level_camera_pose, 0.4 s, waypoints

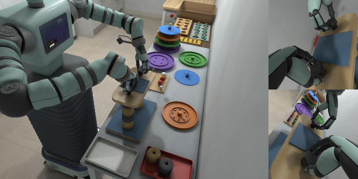R -1 523 583, 0 100 -1, 66 1 76, 27, tips 8 20 104, 22 59 105, 3 59 105. L 55 521 723, 0 100 1, -53 -1 85, 29, tips 14 -18 105, 18 -59 105, 3 -58 105. Base. Camera 787, 3 67 74, 100 -4 0
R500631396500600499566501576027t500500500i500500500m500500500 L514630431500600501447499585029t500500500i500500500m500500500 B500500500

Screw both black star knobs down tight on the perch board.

R500631396499600500599501490014t509510498i495494498m501496499 L514630431500600500540500592015t500493499i500507499m501501500
